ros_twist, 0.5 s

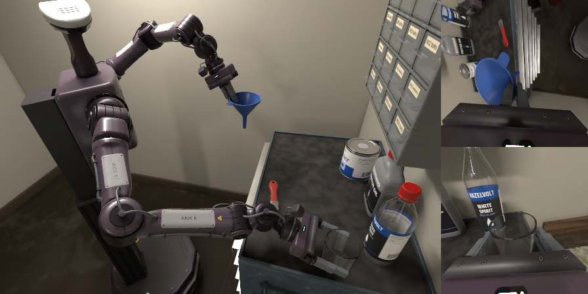R 495 -749 54, 61 -76 -23, -78 -63 0, 95. L 497 -209 267, 26 -38 -89, -50 73 -46, 8. Camera 117 -932 636, 32 75 -57, 89 -45 -9

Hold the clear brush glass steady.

right_twist: {linear: {x: 0.000, y: 0.000, z: 0.000}, angular: {x: 0.00, y: 0.00, z: 0.00}}
right_gripper: {position: 0.066}
left_twist: {linear: {x: 0.000, y: 0.000, z: 0.000}, angular: {x: 0.00, y: 0.00, z: 0.00}}
left_gripper: {position: 0.005}
